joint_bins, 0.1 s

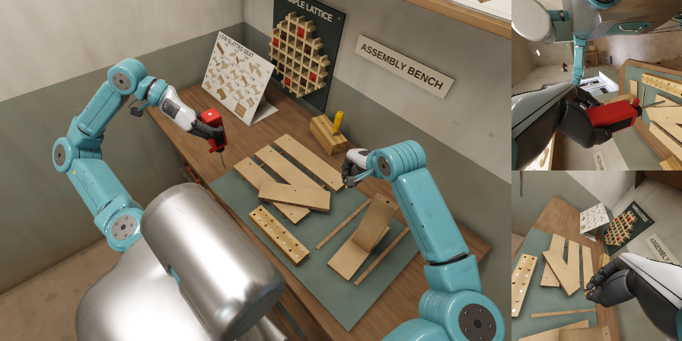R joints 107 21 -72 82 89 -77 13, 539 -14 341, -1 1 -100, 63 77 0, 0, tips 15 39 124, 25 53 125, 7 53 126. L joints 114 91 -57 117 138 -76 -82, 358 309 452, 76 -21 -61, 27 96 0, 36, tips 17 -21 124, 23 -72 126, 7 -72 125. Torso joints 313. Base. Camera 22 -173 959, 46 45 -77, 70 -72 0

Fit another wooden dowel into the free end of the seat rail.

129 133 129 122 128 125 124 0 128 128 128 128 128 128 128 128 128 128 128 128 128 128 128 128 54 128 128 128 128 128 128 128 128 128 128 128 128 128
